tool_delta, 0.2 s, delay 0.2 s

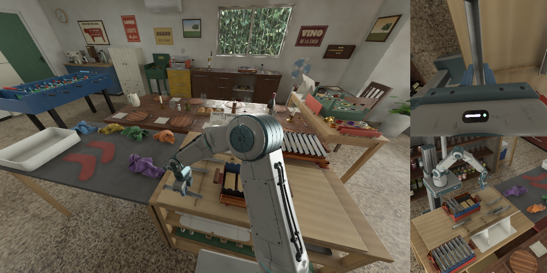R -105 639 399, -1 100 0, 30 0 95, 23. Base. Camera 726, 0 59 81, 100 0 0

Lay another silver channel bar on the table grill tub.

R434523429500502545487 B500500500
